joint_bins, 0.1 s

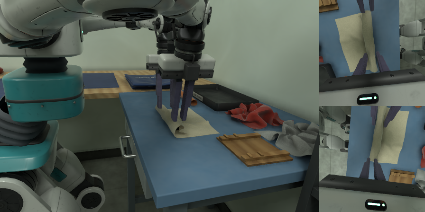R joints 104 64 -102 121 -78 77 -32, 386 -221 886, 1 21 -98, 100 -5 0, 15. L joints 100 3 -99 89 -79 79 -8, 402 -71 871, 0 -5 -100, -100 6 0, 34. Torso joints 290. Base. Camera 163 -715 1087, 30 90 -31, 95 -31 3

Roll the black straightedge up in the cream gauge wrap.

127 124 128 129 127 126 133 29 127 135 129 137 126 123 130 62 128 128 128 128
